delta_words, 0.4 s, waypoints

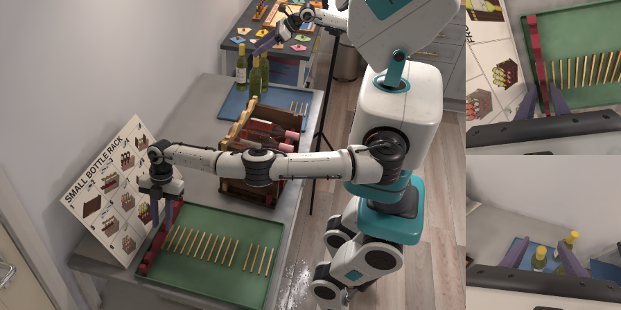R 96 789 1569, -76 64 9, 11 0 99, 72. L -231 991 783, -7 97 -25, 96 0 -29, 33. Base. Camera 1060, 0 67 75, 100 1 0

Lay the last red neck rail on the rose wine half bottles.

R tipaway 0 L down 35 tipaway 0 B500500500
